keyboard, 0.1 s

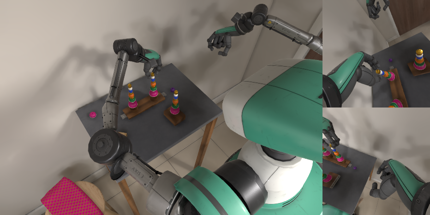R 224 633 751, -26 90 -34, -58 14 80, 17, tips 17 24 106, 17 69 108, 7 44 74, -10 40 66, -21 39 60. L -43 661 663, -1 100 1, -64 0 -77, 23, tips 15 -28 125, 24 -66 126, 7 -66 126, -9 -41 61, -22 -39 57. Base. Camera 841, -1 81 59, 100 1 0

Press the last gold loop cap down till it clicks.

R> x1 L> a1 r6 x1 thumb 0 -2 0 index 0 1 0
